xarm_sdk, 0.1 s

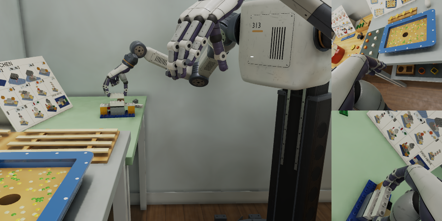R 360 -626 869, -1 -1 -100, 87 -48 0, 58, tips 14 10 125, 24 83 125, 6 83 125, -10 42 56, -22 42 51. L 592 199 1085, 0 0 -100, -100 0 0, 96, tips 15 12 123, 21 -106 124, 4 -106 125, -13 -107 122, -28 -104 102. Base. Camera 941 592 1150, -55 -79 -26, -82 58 -1
right.set_servo_cartesian([359.6, -626.4, 869.3, -179.8, 1.0, 61.0])
right.set_gripper_position(515)
right.move_thumb(14.3, 10.0, 124.5)
right.move_index(24.0, 82.9, 125.2)
right.move_middle(6.0, 83.5, 124.9)
right.move_ring(-9.9, 42.2, 56.0)
right.move_little(-21.8, 41.7, 50.8)
left.set_servo_cartesian([592.5, 199.0, 1085.1, 179.9, 0.0, -90.0])
left.set_gripper_position(850)
left.move_thumb(15.0, 12.0, 123.1)
left.move_index(21.1, -105.6, 124.2)
left.move_middle(4.0, -106.2, 125.3)
left.move_ring(-12.6, -106.9, 121.5)
left.move_little(-28.1, -104.4, 102.2)
base.move(0.0, 0.0, 0.0)

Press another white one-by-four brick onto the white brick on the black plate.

right.set_servo_cartesian([361.8, -623.0, 861.3, -180.0, 0.7, 62.5])
right.set_gripper_position(384)
right.move_thumb(16.0, 29.2, 122.3)
right.move_index(22.9, 72.6, 124.3)
right.move_middle(6.0, 73.9, 123.2)
right.move_ring(-10.4, 41.6, 56.6)
right.move_little(-21.1, 40.9, 51.2)
left.set_servo_cartesian([592.2, 199.0, 1085.2, 179.9, -0.1, -90.0])
